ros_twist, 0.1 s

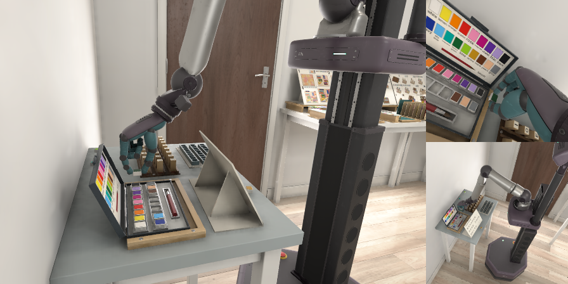R 600 -93 50, 4 3 -100, 97 -24 3, 6, tips 15 32 124, 15 64 125, 6 43 72, -10 41 64, -21 39 57. Base. Camera 774 505 300, -52 -81 -28, -85 53 5

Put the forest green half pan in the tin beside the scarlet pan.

twist: {linear: {x: -0.002, y: 0.235, z: -0.004}, angular: {x: 0.14, y: -0.09, z: 0.02}}
gripper: {position: 0.004}
thumb: {thumb_x: 0.000, thumb_y: 0.000, thumb_z: 0.000}
index: {index_x: 0.000, index_y: 0.000, index_z: 0.000}
middle: {middle_x: 0.000, middle_y: 0.000, middle_z: 0.000}
ring: {ring_x: 0.000, ring_y: 0.000, ring_z: 0.000}
little: {little_x: 0.000, little_y: 0.000, little_z: 0.000}
cmd_vel: {linear: {x: 0.000, y: 0.000}, angular: {z: 0.00}}
